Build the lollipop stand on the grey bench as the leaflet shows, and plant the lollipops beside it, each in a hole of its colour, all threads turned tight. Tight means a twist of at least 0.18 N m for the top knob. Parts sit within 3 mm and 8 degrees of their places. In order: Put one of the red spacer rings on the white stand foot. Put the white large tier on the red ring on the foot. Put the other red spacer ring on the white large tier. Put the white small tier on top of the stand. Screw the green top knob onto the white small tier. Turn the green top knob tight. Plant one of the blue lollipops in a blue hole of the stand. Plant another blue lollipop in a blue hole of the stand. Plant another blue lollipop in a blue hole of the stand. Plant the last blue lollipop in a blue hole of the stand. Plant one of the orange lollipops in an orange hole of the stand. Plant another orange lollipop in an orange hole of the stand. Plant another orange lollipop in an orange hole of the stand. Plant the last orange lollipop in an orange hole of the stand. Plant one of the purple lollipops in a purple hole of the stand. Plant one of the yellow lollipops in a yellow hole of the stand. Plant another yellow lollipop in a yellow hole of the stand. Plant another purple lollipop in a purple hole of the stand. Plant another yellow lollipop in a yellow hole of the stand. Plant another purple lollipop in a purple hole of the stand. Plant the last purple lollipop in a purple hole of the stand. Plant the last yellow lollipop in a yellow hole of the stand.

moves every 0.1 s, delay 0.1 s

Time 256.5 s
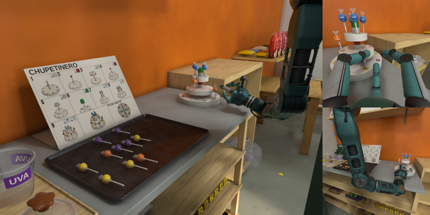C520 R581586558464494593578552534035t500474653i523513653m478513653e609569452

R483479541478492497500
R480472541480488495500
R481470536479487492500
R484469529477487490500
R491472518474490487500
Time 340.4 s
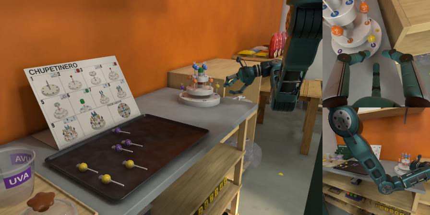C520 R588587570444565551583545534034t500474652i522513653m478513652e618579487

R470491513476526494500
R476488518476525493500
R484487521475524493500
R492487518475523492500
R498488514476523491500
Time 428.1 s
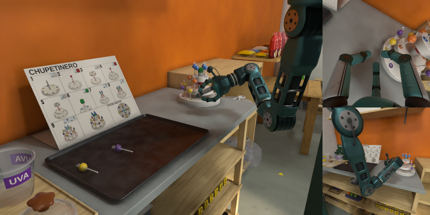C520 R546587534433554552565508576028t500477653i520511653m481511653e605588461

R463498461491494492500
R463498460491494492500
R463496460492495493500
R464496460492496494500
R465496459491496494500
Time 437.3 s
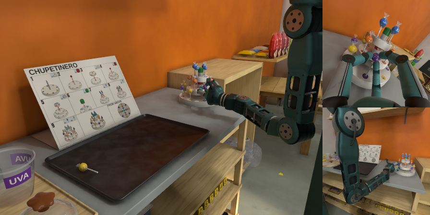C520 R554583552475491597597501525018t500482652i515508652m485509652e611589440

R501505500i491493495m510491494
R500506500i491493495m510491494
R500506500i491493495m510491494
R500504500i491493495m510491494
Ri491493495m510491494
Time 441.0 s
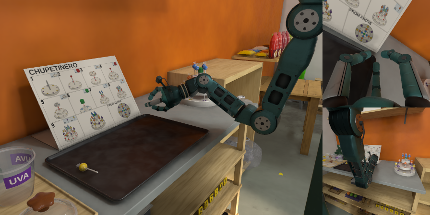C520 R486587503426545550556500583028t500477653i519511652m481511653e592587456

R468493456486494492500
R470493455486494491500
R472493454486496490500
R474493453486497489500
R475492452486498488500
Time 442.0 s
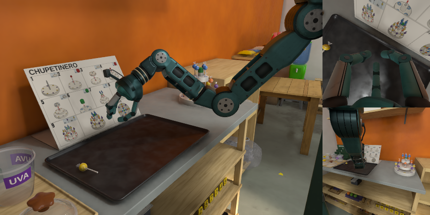C520 R458580450451587509554522581028t500477653i519511652m481511653e553569453

R481489450488502487500
R482487450489502487500
R482487449489502487500
R484488452490502488500
R486488456490502490500
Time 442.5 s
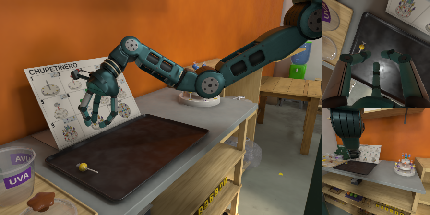C520 R448575423475596491563523574028t500477653i519511652m481511653e536550444

R490491466492502493500
R494494479494502495500
R497497489
hold
hold
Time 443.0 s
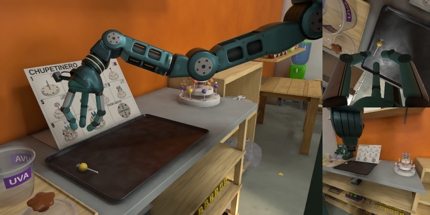C520 R445571409486597482567523570028t500477653i519511652m481511653e529534438

hold
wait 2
R500501501
hold
R500500501
hold
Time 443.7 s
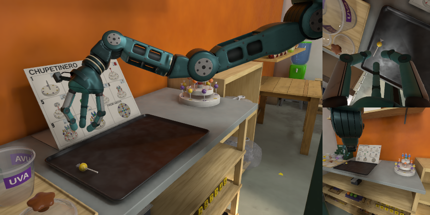C520 R444572409485597482567524570028t500477653i519511652m481511653e529535438

hold
R500501500
R500506500e500505500
R500514500e500514500
R500522500e500521500
R500526500e501523500
R500524500e501521500
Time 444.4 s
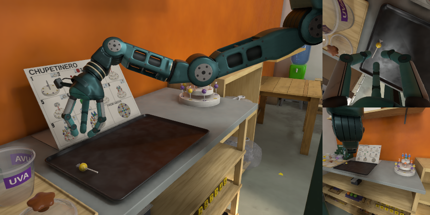C520 R444577409485597482567524570028t500477653i519511652m481511653e529540438

R500520500e500520500
R500519500e500520500
R500518500e500520500
R500513500e499518500
hold
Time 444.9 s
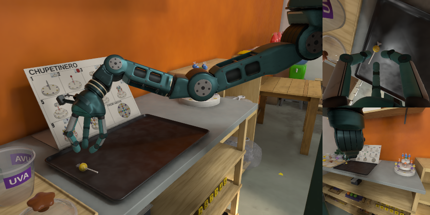C520 R444589409485597482567524570028t500477653i519511652m481511653e529551438

hold
hold
hold
hold
R499512497
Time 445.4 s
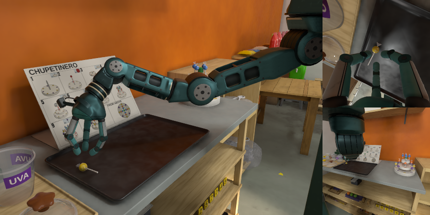C520 R444590409485597482567524570028t500477653i519511652m481511653e529554438

R497522494500499500500
R496524493
R496520495
R498514497
R499508498
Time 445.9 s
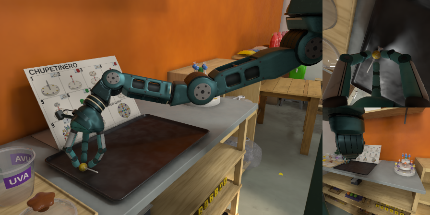C520 R443599407486597481567523571028t500477653i519511652m481511653e529553437

hold
hold
Rt500503500i498499500m503498500
Rt500506500i496498500m505497500
R500500500
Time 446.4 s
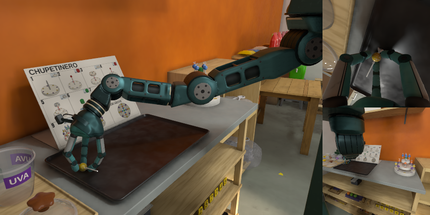C520 R443602406485597481567524571027t500478653i519511652m481511653e529552437

Rt500506500i496498500m505497500
Rt500503499i498499499m503499499
Rt500506497i494496497m507496496
Rt500509495i490494494m511494493
Rt500510495i489493494m511493494
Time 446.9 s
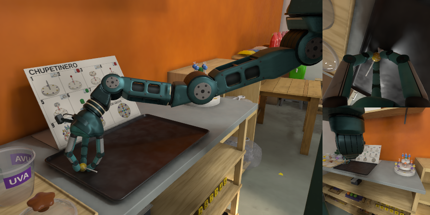C520 R443602406485597481567524571020t500482653i516509653m485509653e529552437

Rt500507497i493496497m507496497
Ri493496497
hold
Rm507496496
hold
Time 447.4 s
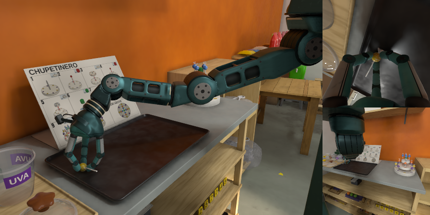C520 R443602406485597481567524571019t500482653i516509652m485509653e529552437

hold
hold
hold
R500500499
hold
hold
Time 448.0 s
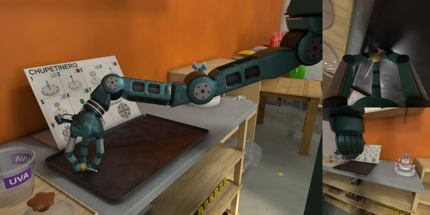C520 R443602406485597481567524571019t500482653i516509652m485508652e529552437

hold
R500498500
R500491500e500493501
R500483500e500484501
R500476501e500479501
R501474501e500479501
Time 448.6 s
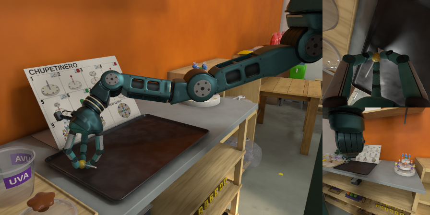C520 R442598406485597481567524571019t500482653i516509652m485508652e528549437

R501476500e500479500
R500478500e500478500
R500480500e500479500
R500483500e500480500
R500490500e500483500
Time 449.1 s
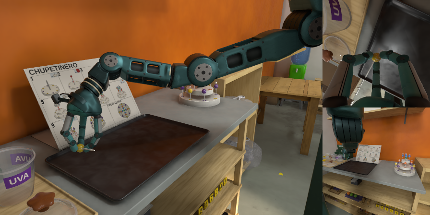C520 R443585406485597481567524571019t500482653i516509652m485508652e528537437

hold
hold
hold
hold
Ri493495496m506496497
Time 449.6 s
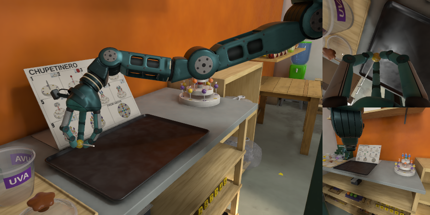C520 R442583406485597481567524571019t500482653i516509652m485508652e528533437

R505499508501500501500
R512500523504499503500
R518502534507499504500t500508497i492494496m508496497
R524501540508500505500t500509496i491493495m509495496
R529501543509500506500t500510495i490493494m510494495
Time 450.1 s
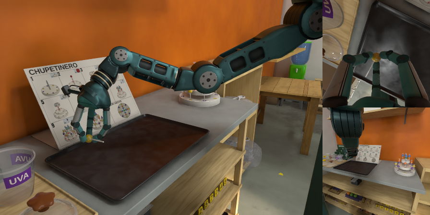C520 R448583417480597488565522573019t500482653i516509652m485509652e533545440

R531501545510500508500i490493494
R532501545510501509500i490493495
R532501544509502509500i490493495
R532500544509501509500i490493495
R532500544509501509500t500509496i490493495
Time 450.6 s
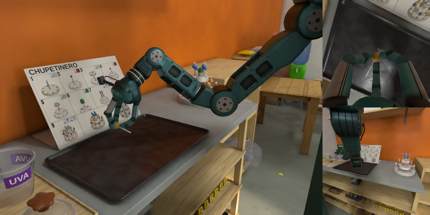C520 R464583441464593504563521575018t500482652i516509652m485508652e550566448

R533500543509502509500i490493495
R533500543509502509500i490493495
R533500543509502509500i490493495
R534499543510503509500i490493495
R533499542510503509500i490493495
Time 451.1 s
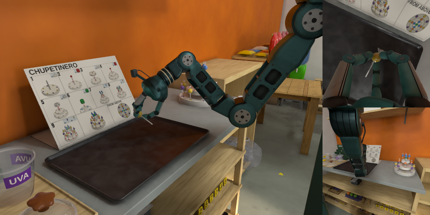C520 R482583464449583520561519577018t500482652i516509652m485508652e569579454

R533498541510503508500i490493495
R534498541510504508500i490493495
R535497540510505508500i490493495
R536497540510505507500i490493495
R536496539510506507500i490493495
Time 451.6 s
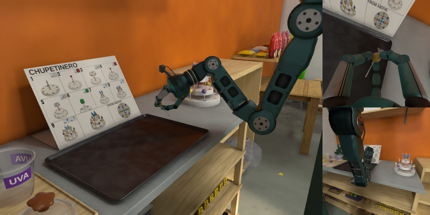C520 R500581487438569538564516575018t500482652i516509652m485508652e589587455

R536496538510507506500i490492495
R536495538510507506500i490492495
R536495538510507506500i490492495
R537496538511508506500i490492495
R537496537511509506500i490492495
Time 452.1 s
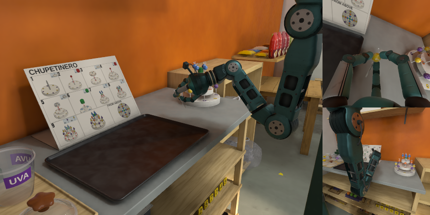C520 R520578508436552557571510570018t500482652i516509652m485508652e604589450

R537495537511510506500i490492495
R536496537511510506500i490492494
R536497538511510506500i490492494
R537498538511510506500i490492494
R537498538512510506500i491492495
